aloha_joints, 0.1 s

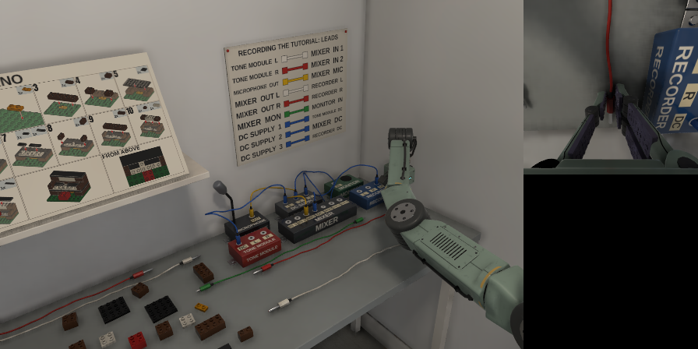R joints 22 82 60 47 -65 -99 40, 739 -487 19, 1 -11 -99, 97 -23 4, 13. Torso joints 578. Base. Camera 226 595 706, 66 -61 -43, -70 -71 -8
[0.379, 1.430, 1.047, 0.822, -1.138, -1.736, 0.695, 0.11, 0.578, 0.000, 0.000, 0.000]

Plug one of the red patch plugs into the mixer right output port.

[0.381, 1.437, 1.044, 0.819, -1.140, -1.742, 0.696, 0.06, 0.578, 0.000, 0.000, 0.000]
